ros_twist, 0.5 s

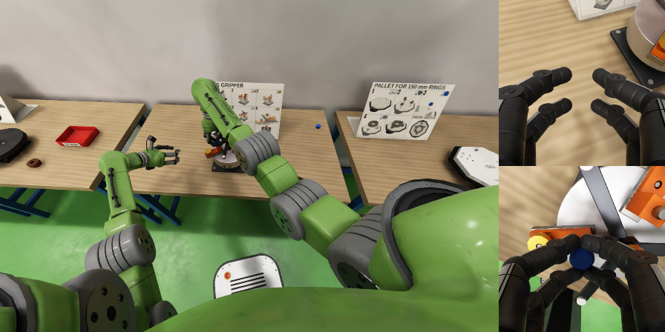R 650 24 166, 0 0 -100, 25 -97 0, 0, tips 19 -8 145, 18 6 145, -18 8 145, -18 -6 145. L 641 230 142, 61 -46 -64, -60 -80 0, 19, tips 18 18 147, 18 -18 147, -18 -18 147, -18 18 146. Base. Camera 103 -13 746, 55 -12 -83, -21 -98 0

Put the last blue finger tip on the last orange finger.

right_twist: {linear: {x: 0.000, y: -0.001, z: 0.040}, angular: {x: 0.00, y: 0.00, z: 0.00}}
right_gripper: {position: 0.018}
right_thumb: {thumb_x: 0.000, thumb_y: -0.001, thumb_z: 0.002}
right_index: {index_x: 0.000, index_y: 0.003, index_z: 0.002}
right_middle: {middle_x: 0.000, middle_y: 0.004, middle_z: 0.000}
right_ring: {ring_x: 0.000, ring_y: -0.004, ring_z: 0.001}
left_twist: {linear: {x: 0.000, y: 0.000, z: 0.000}, angular: {x: 0.00, y: 0.00, z: 0.00}}
left_gripper: {position: 0.020}
left_thumb: {thumb_x: 0.000, thumb_y: 0.000, thumb_z: 0.000}
left_index: {index_x: 0.000, index_y: 0.000, index_z: 0.000}
left_middle: {middle_x: 0.000, middle_y: 0.000, middle_z: 0.000}
left_ring: {ring_x: 0.000, ring_y: 0.000, ring_z: 0.000}
cmd_vel: {linear: {x: 0.000, y: 0.000}, angular: {z: 0.000}}
